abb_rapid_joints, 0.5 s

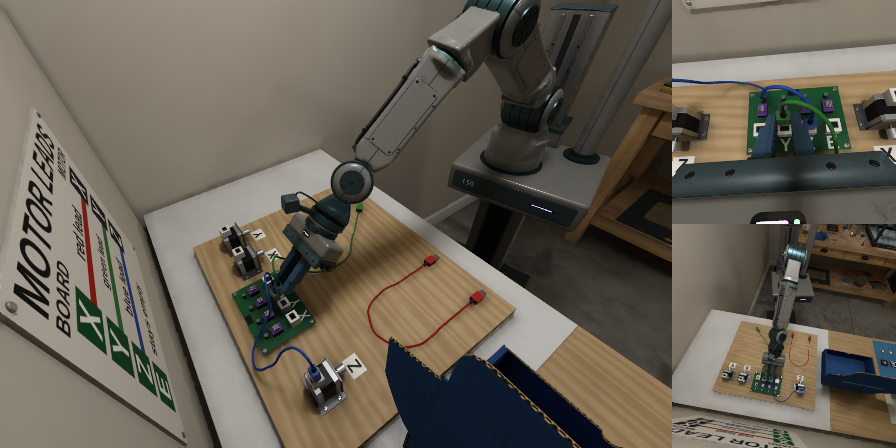R joints 6 48 -9 84 54 4 -48, 798 -156 946, 70 -17 -69, -23 -97 0, 16. Torso joints 523. Base. Camera 977 163 1397, -53 -52 -67, -66 75 -5
MoveAbsJ [5.9,47.7,-8.9,83.9,53.8,4.3,-48.3], vmax, fine, tool0;
g_MoveTo 15.7;
Set_torso [522.9];
Set_base [0.0,0.0,0.0];

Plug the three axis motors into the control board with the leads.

MoveAbsJ [7.3,49.4,-6.5,83.6,53.4,2.7,-48.9], vmax, fine, tool0;
g_MoveTo 0.0;
